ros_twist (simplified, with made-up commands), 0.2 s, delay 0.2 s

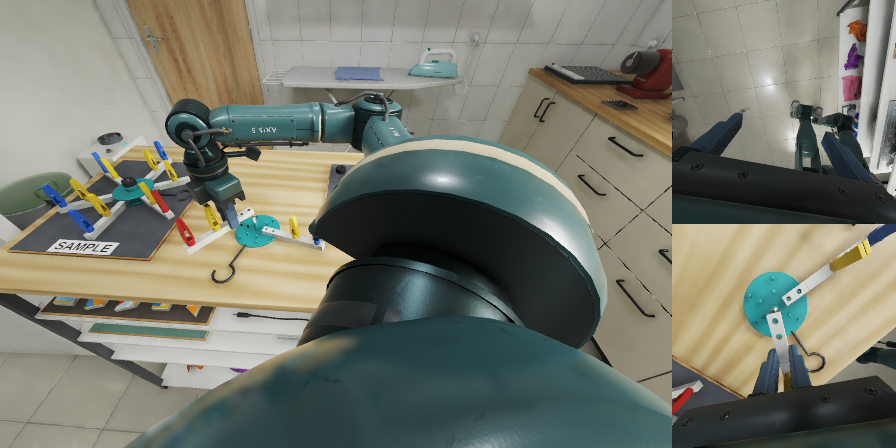R 438 -330 80, 1 0 -100, -97 26 -1, 15. L 292 320 164, 0 0 -100, 0 -100 0, 110. Base. Head -65 45. Camera 64 -73 456, 30 -64 -70, -90 -43 0

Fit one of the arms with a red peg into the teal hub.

right_twist: {linear: {x: 0.006, y: 0.009, z: -0.050}, angular: {x: 0.00, y: 0.00, z: 0.00}}
right_gripper: {position: 0.000}
left_twist: {linear: {x: 0.000, y: 0.000, z: 0.000}, angular: {x: 0.00, y: 0.00, z: 0.00}}
left_gripper: {position: 0.110}
cmd_vel: {linear: {x: 0.000, y: 0.000}, angular: {z: 0.00}}
head: {pan: 0.00, tilt: 0.00}
